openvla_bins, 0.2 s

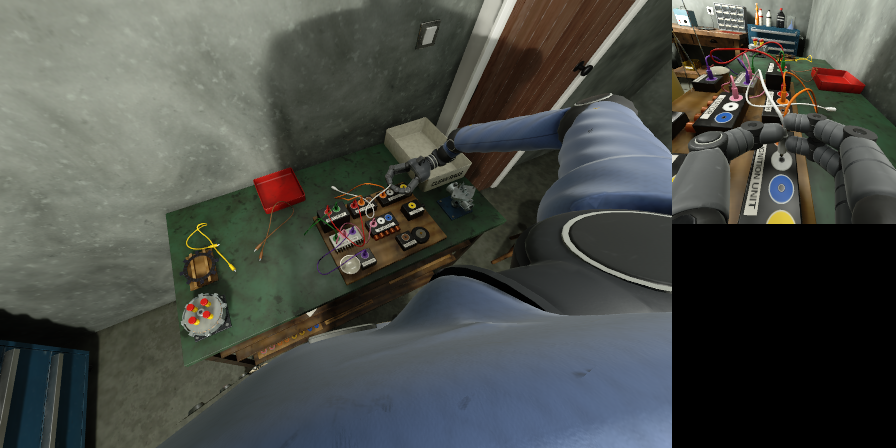R 221 -155 1065, -86 50 10, -41 -80 45, 0, tips 0 -11 159, 15 8 160, -15 13 161. Base. Head -24 58. Camera 1744, 0 -52 -85

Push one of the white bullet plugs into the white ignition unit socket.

128 128 128 128 128 128 0 128 128 128 128 128 128 128 128 128 128 128 128 128 128
